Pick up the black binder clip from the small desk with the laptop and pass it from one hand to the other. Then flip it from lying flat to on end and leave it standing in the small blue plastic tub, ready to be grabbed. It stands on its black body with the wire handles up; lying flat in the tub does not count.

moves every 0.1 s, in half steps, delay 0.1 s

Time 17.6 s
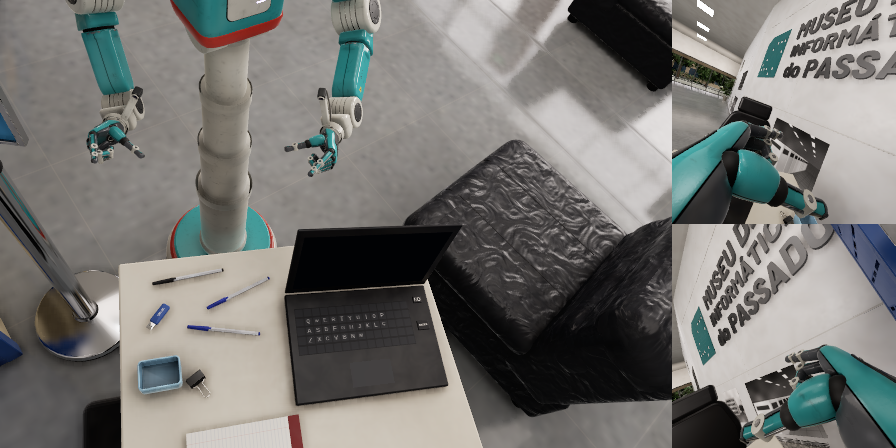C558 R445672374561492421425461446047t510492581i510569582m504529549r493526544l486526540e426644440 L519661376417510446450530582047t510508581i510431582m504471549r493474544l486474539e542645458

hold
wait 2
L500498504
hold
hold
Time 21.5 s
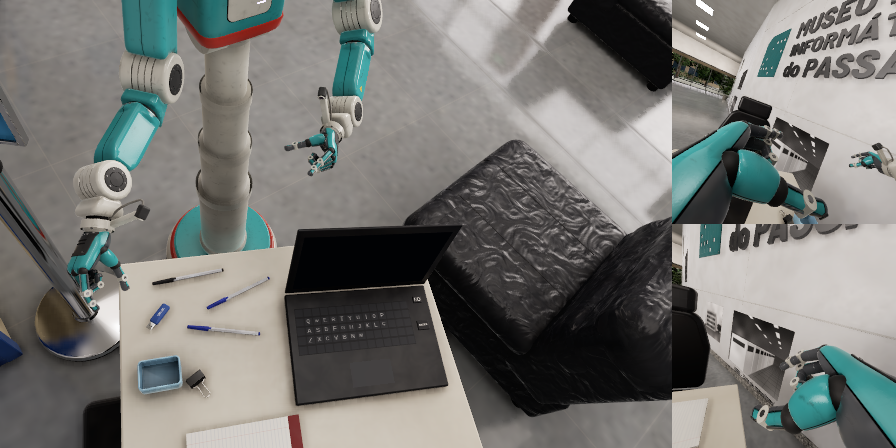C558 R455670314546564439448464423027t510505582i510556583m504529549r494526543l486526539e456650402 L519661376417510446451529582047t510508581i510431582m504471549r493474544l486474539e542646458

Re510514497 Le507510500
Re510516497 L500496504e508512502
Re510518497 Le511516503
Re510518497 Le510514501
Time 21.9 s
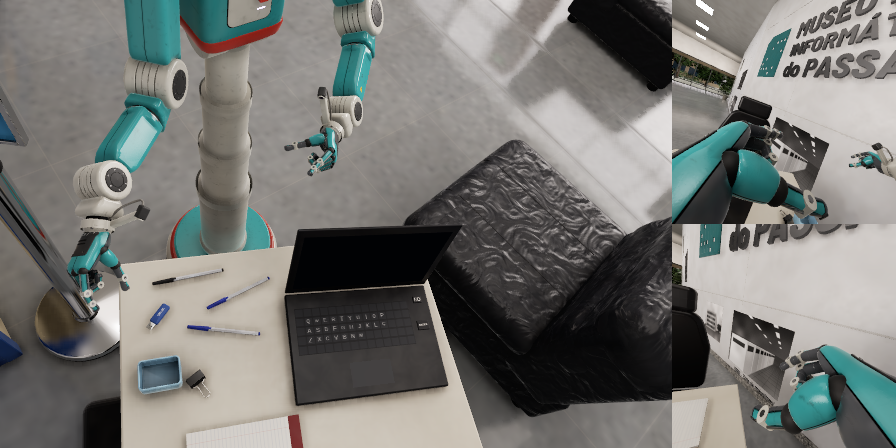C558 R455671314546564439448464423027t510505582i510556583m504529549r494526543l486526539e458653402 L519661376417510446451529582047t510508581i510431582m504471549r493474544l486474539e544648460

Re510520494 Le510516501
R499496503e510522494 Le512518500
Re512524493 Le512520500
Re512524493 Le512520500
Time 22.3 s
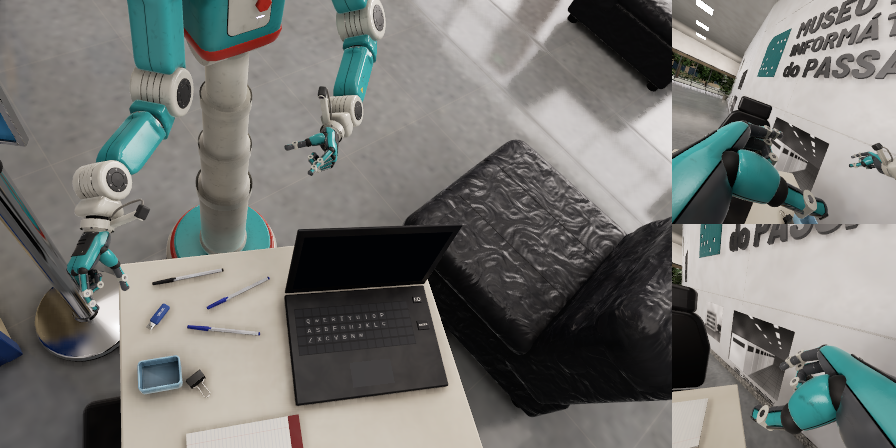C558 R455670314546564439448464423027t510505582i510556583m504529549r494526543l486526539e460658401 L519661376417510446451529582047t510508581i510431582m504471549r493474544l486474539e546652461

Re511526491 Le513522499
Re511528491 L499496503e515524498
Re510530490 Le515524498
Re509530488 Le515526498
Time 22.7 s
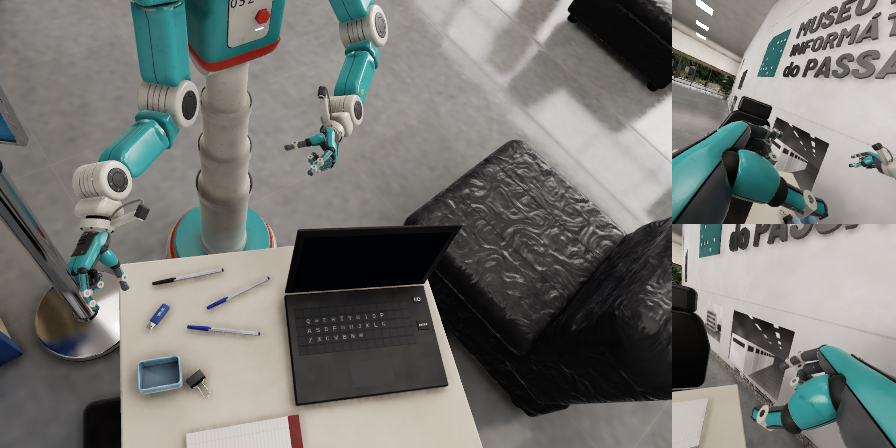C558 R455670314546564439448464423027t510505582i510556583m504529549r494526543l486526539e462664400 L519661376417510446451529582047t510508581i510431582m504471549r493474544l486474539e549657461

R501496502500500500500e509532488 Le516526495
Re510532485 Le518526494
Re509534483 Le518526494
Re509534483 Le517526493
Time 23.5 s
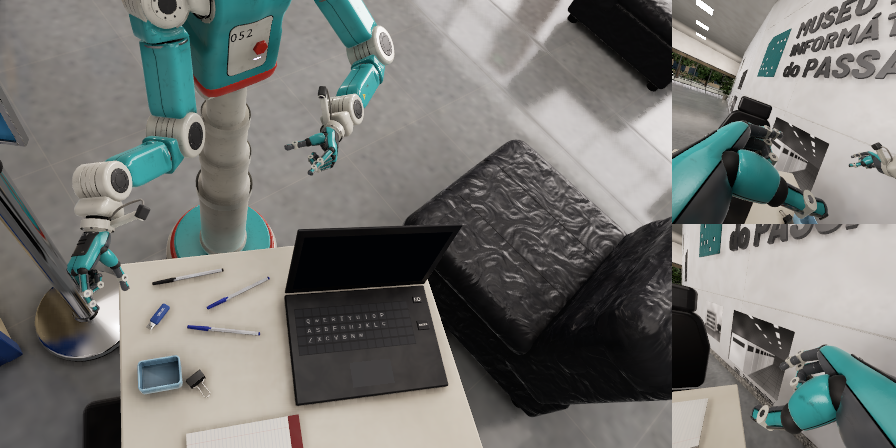C558 R455670314546564439448464423027t510505582i510556583m504529549r494526543l486526539e465679394 L519661376417510446451529582047t510508581i510431582m504471549r493474544l486474539e556669460

Re504530479 Le516522488
Re503528477 Le516522488
Re503528477 Le516522488
Re502526476 Le515520487
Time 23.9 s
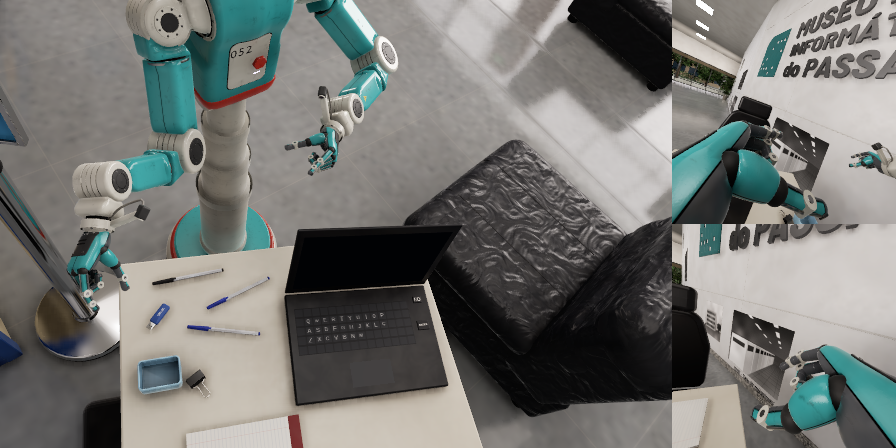C558 R455670314546564439448464423027t510505582i510556583m504529549r494526543l486526539e465685390 L519661376417510446450529582047t510508581i510431582m504471549r493474544l486474539e559674458

Re502526476 Le515520487
Re502524476 Le515518487
Re502524476 Le515518487
Re501522474 Le514518485
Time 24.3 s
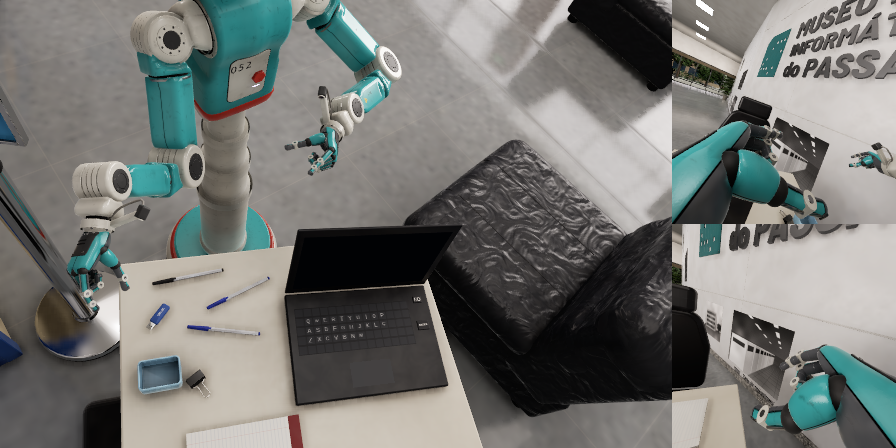C558 R455670314546564439448464423027t510505582i510556583m504529549r494526543l486526539e465690385 L519661376417510446451529582047t510508581i510431582m504471549r493474544l486474539e562678455

Re499522475 Le514516485
Re499520475 Le514516485
Re499520475 Le513516486
Re499518475 Le512514484
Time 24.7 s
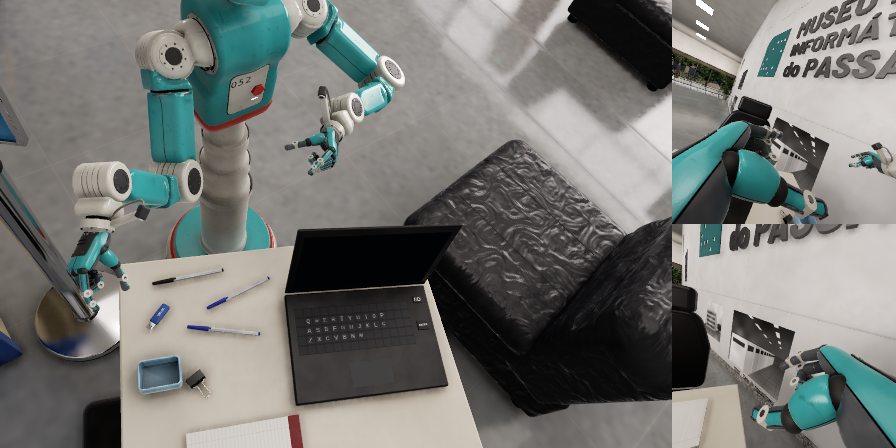C558 R455670314546564439448464423027t510505582i510556583m504529549r494526543l486526539e465695379 L519661376417510446450529582047t510508581i510431582m504471549r493474544l486474539e565681452

Re499516475 Le512514484
Re499516475 Le510514485
Re498516476 Le510512485
Re498514476 Le510512485
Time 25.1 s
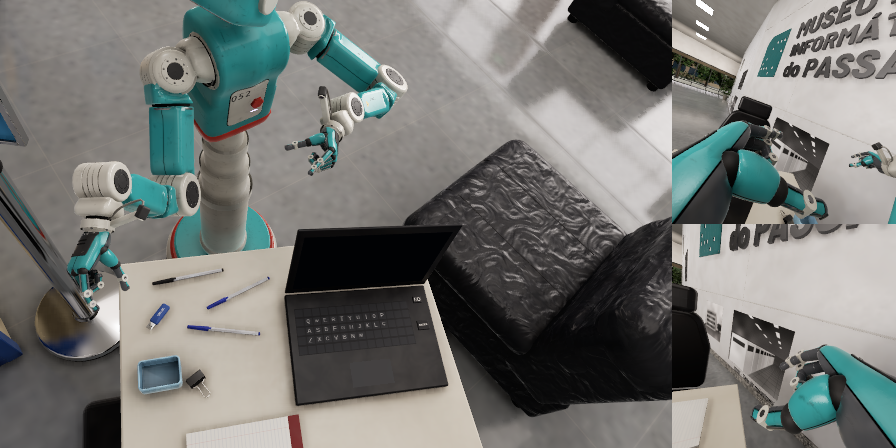C558 R455670314546564439447464423027t510505582i510556583m504529549r494526543l486526539e464698374 L519661376417510446451529582047t510508581i510431582m504471549r493474544l486474539e567684450

Re499514478 Le508512486
Re499512478 Le508512486
Re497512479 Le506512487
Re498510480 Le506512487
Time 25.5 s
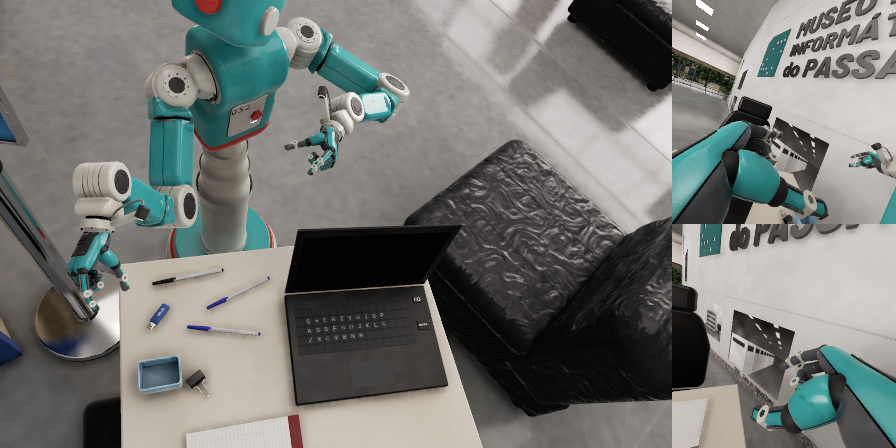C558 R455670314546564439448464423027t510505582i510556583m504529549r494526543l486526539e463701370 L519661376417510446450529582047t510508581i510431582m504471549r493474544l486474539e569687447

Re499510482 L500500504e506510490
Re499510482 Le506510490
R500500504e499510482 Le505512488
Re498508485 L499500503e503512489
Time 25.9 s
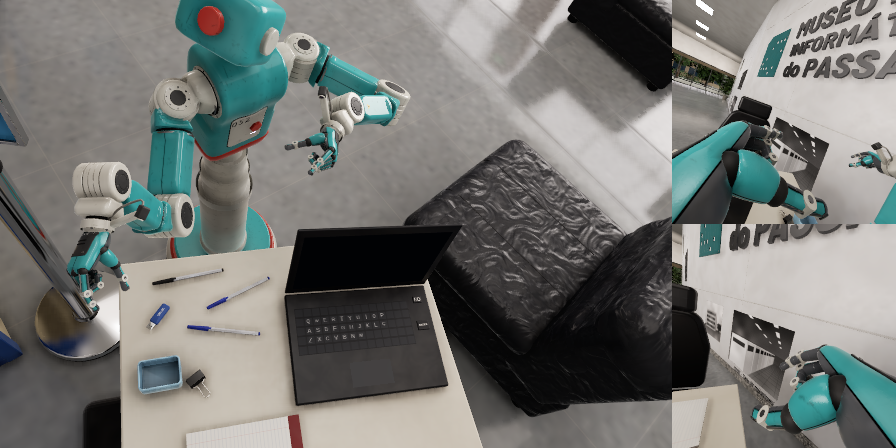C558 R455670314546564439448464423027t510505582i510556583m504529549r494526543l486526539e463702366 L519661376417510446451529582047t510508581i510431582m504471549r493474544l486474539e570689445

Re498506489 Le501510490
Re499504491 Le500510493
Re500506493 Le500510493
Re500506493 Le500508493
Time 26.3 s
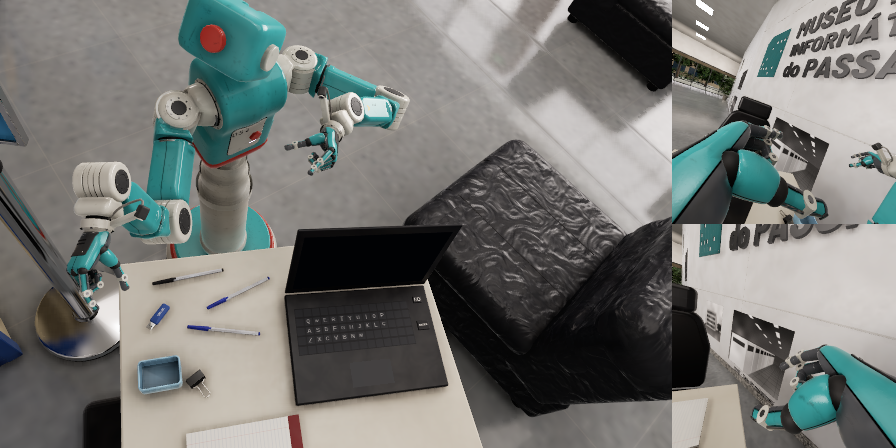C558 R455670314546564439448464423027t510505582i510556583m504529549r494526543l486526539e462703363 L519661376417510446451529582047t510508581i510431582m504471549r493474544l486474539e570691443

Re501504495 Le500508496
Re501504495 Le500508496
hold
Re501504497 Le500508496
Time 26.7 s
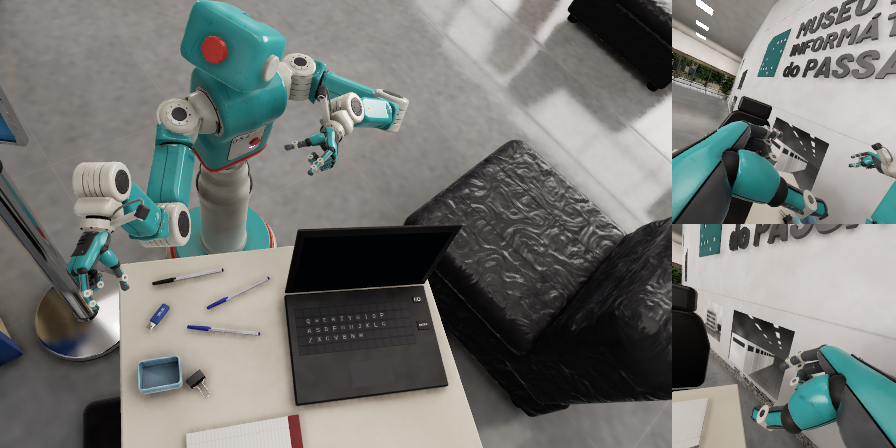C558 R455670314546564439448464423027t510505582i510556583m504529549r494526543l486526539e462703362 L519661376417510446451529582047t510508581i510431582m504471549r493474544l486474539e570691442

R499500503e501504497 Le500508496
hold
hold
Re503502498 L500502504e499506498
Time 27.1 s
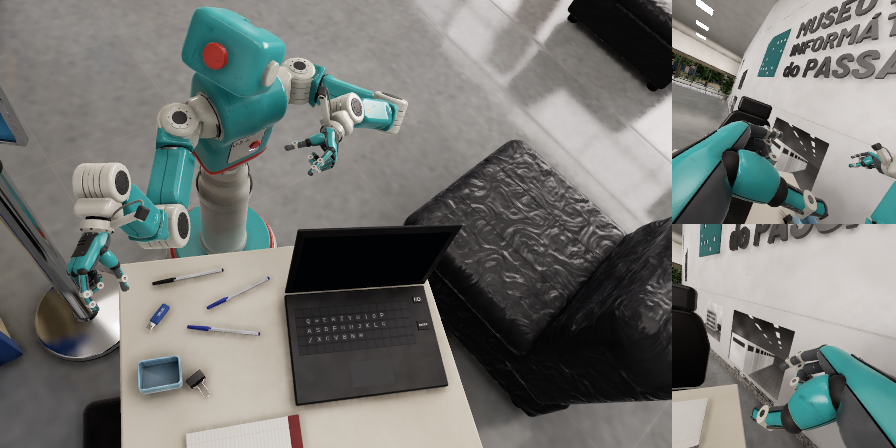C558 R455670314546564439448464423027t510505582i510556583m504529549r494526543l486526539e462704362 L519661376417510446451529582047t510508581i510431582m504471549r493474544l486474539e570692442

L500502504
hold
L499498503
hold
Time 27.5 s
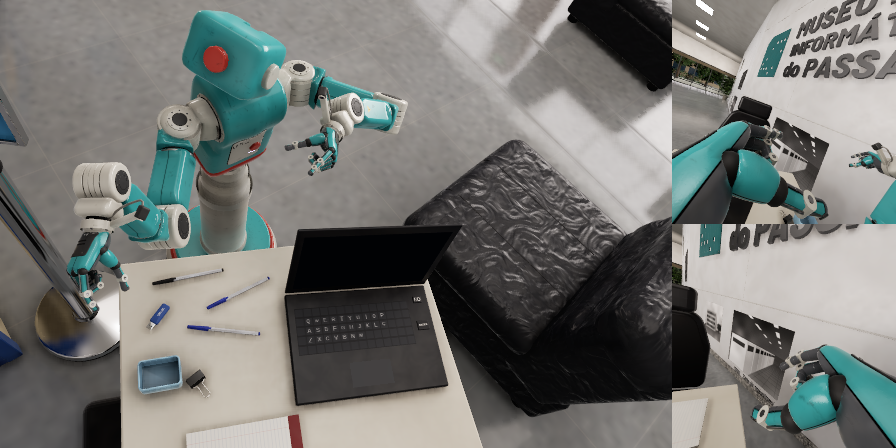C558 R455671314546564439448464423027t510505582i510556583m504529549r494526543l486526539e462704362 L519661376417510446451529582047t510508581i510431582m504471549r493474544l486474539e570692442

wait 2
E512488
E538462
E571429
E597404
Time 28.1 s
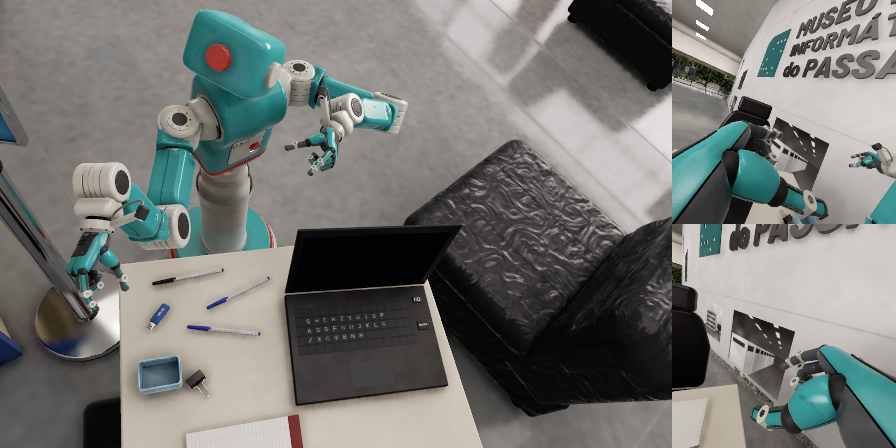C558 R455671314546564439448464423027t510505582i510556583m504529549r494526543l486526539e462704362 L519661376417510446451529582047t510508581i510431582m504471549r493474544l486474539e570693441

E606395
E595406
R501498504 E565435
hold
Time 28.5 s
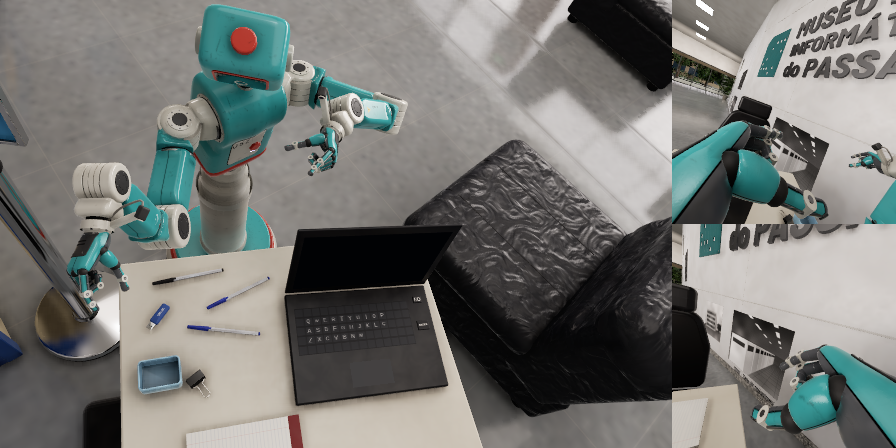C558 R455671314546564439448464423027t510505582i510556583m504529549r494526543l486526539e462704362 L519661376417510446451529582047t510508581i510431582m504471549r493474544l486474539e570693442

hold
hold
hold
hold
hold
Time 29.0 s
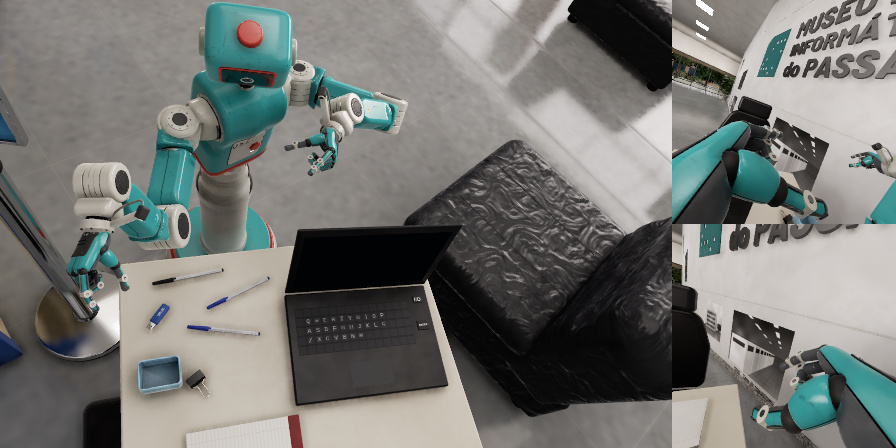C558 R455671314546564439448464423027t510505582i510556583m504529549r494526543l486526539e462704362 L519661376417510446451529582047t510508581i510431582m504471549r493474544l486474539e570693441

R508512501506504504500
R516528497512506507500
R527544494517510511500
R535558490523514514500
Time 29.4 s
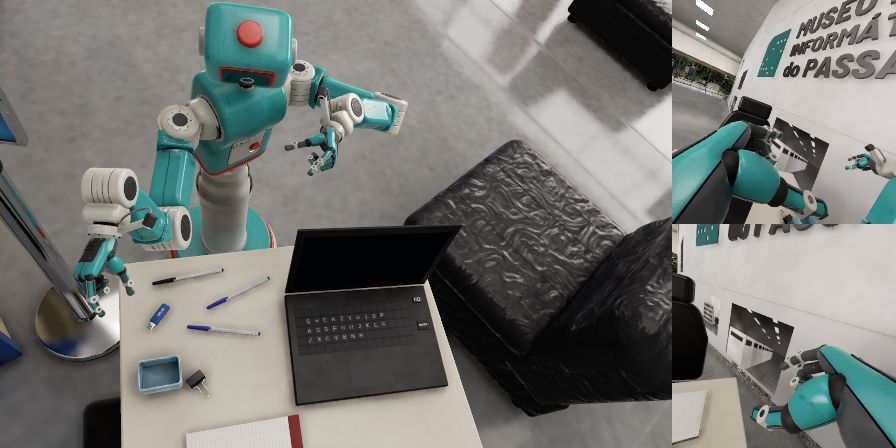C558 R458676313540571442446467423027t510505582i510556583m504529549r494526543l486526539e463707362 L519661376417510446451529582047t510508581i510431582m504471549r493474544l486474539e570693441

R541570489527516516500
R545574489529516518500
R545576487529516518500
R543576487529518518500
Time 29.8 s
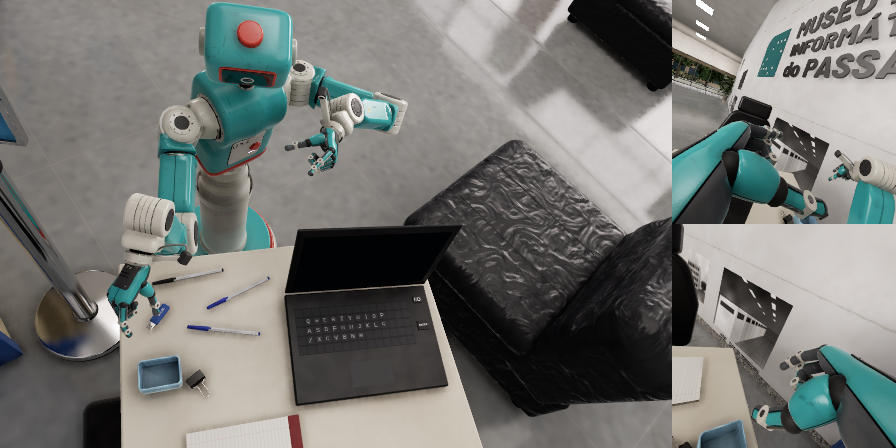C558 R466692310524585454440476423027t510505582i510556583m504529549r494526543l486526539e467714363 L519661376417510446450529582047t510508581i510431582m504471549r493474544l486474539e570693441

R543576487529518518500
R545576487531516518500
R545576485531516518500
R543576485529516518500
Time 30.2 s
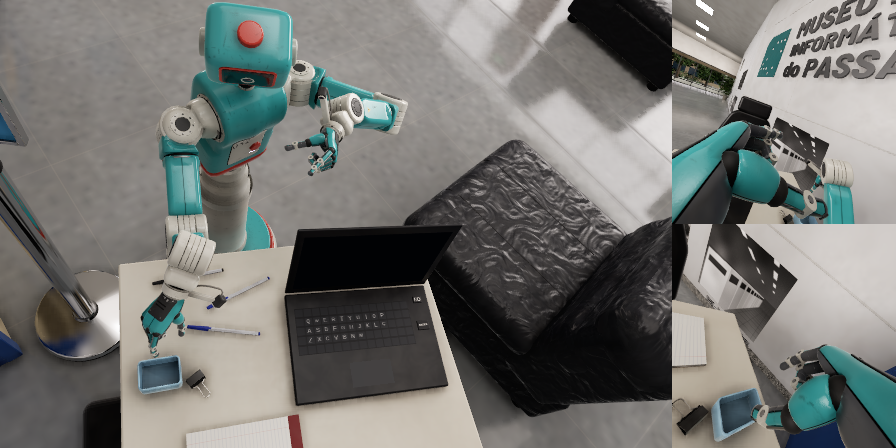C558 R475709307508596472434484427027t510505582i510556583m504529549r494526543l486526539e473716365 L519661376417510446450529582047t510508581i510431582m504471549r493474544l486474539e570693441

R541570487527516518500
R539562489525516516500
R531548492521512514500
R520534497515508509500
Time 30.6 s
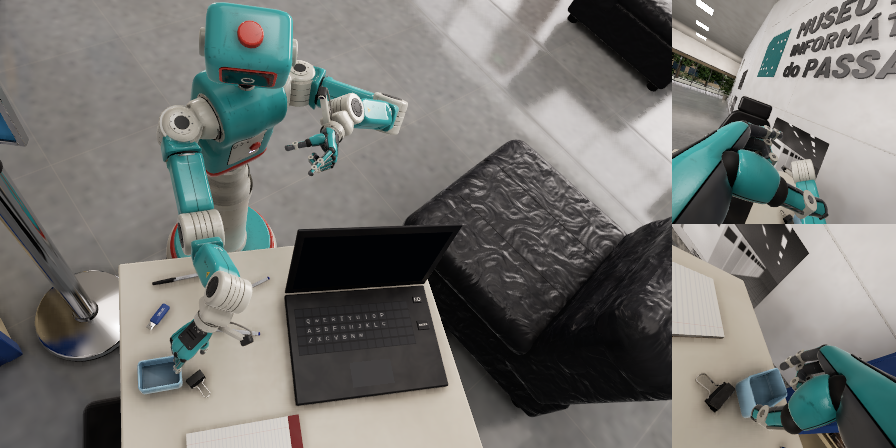C558 R483722304494599490428489432027t510505582i510556583m504529549r494526543l486526539e479711366 L520661376417510446450529582047t510508581i510431582m504471549r493474544l486474539e570692441

R510518503508504505500
hold
R498500506
hold
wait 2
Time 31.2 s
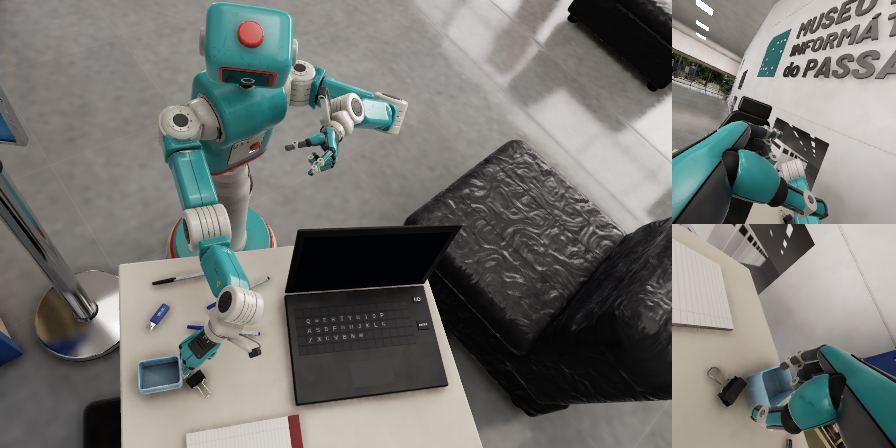C558 R484725303492599494427490433027t510505582i510556583m504529549r494526543l486526539e480708366 L519661376417510446451529582047t510508581i510431582m504471549r493474544l486474539e570692442

hold
R495498510
hold
hold
hold
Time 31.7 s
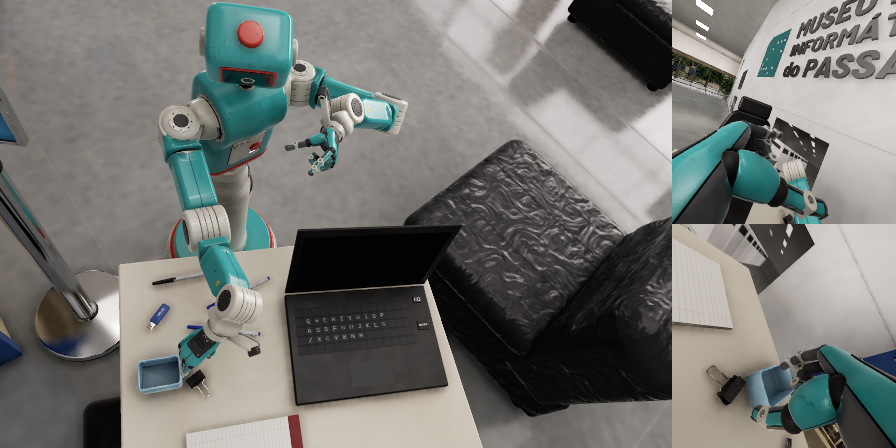C558 R484725304492599494427490433027t510505582i510556583m504529549r494526543l486526539e480709366 L519661376417510446451529582047t510508581i510431582m504471549r493474544l486474539e570692441

R498502506
R498510506 L498498504
R498520506e504518498 Le498506494
R500526506e506528498 Le499512492
R500524506e506530496 L500500502e497512492
